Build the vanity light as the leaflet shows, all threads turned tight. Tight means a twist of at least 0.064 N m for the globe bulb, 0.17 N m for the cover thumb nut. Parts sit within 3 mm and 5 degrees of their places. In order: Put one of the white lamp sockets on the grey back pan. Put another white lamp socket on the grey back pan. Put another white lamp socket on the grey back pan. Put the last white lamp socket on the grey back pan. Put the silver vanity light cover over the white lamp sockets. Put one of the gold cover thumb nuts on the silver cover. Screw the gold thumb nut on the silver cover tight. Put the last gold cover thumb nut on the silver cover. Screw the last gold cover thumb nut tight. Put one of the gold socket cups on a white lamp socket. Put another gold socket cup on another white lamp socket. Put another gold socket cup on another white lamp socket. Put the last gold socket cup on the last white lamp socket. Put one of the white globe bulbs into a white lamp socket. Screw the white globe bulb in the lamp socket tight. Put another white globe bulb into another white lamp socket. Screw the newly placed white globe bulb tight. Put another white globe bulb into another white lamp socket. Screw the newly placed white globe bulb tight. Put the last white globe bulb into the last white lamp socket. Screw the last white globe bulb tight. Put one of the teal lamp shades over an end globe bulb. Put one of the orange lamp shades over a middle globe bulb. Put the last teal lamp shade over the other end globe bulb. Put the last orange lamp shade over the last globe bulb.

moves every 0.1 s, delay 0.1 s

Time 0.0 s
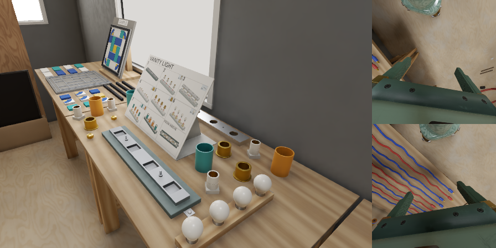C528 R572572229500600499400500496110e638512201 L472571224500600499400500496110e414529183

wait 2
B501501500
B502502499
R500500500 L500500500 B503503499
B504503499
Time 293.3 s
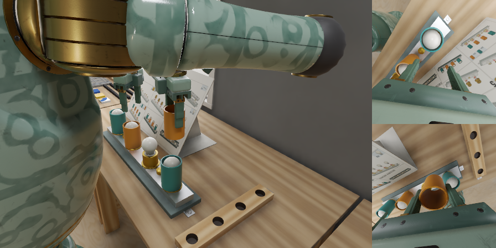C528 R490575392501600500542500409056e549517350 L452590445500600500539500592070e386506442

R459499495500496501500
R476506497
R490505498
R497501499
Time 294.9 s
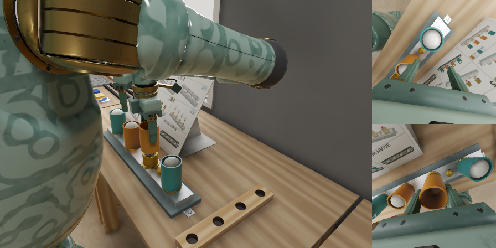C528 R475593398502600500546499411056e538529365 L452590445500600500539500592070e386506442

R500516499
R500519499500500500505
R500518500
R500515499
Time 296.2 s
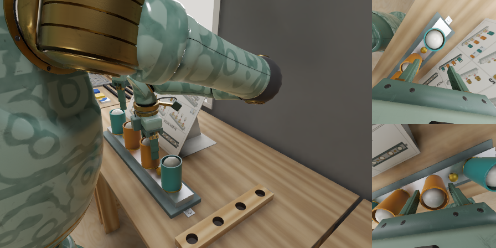C528 R475605398502600500546499411070e536536364 L451586443500600500539500592070e385503442

R500489499 L491451472
R499479499 L492454473
R498465498 L494465480
R496454496 L496478487
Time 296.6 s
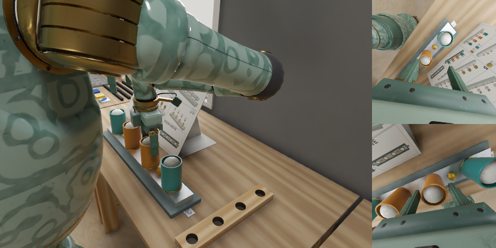C528 R475600398502600500546499411070e537533364 L448566432500600500538500592070e380488441

R492451492e503472509 L498489493
R488455488499500501500e502475508
R489466488 L499499500500500500500
R492479491499500501500
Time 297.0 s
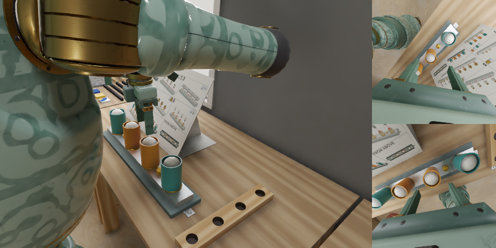C528 R472580395501600500546500411070e538522367 L447560428500600500538500592070e379484440

R495491495 L500500500
hold
hold
hold
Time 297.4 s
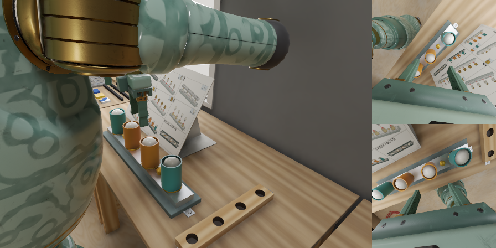C528 R470574392500600500546499411070e538520368 L447560428500600500539500592070e379484440

hold
hold
hold
hold
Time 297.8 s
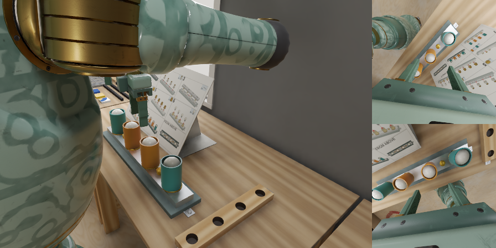C528 R470574392500600499546499411070e538520368 L447560428500600500539500592070e379484440

R500499499
hold
hold
hold
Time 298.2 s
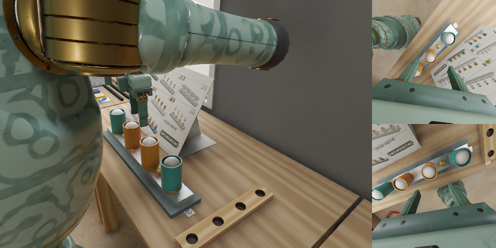C528 R470574393500600499546499411070e538520368 L447560428500600500539500592070e379484440

done
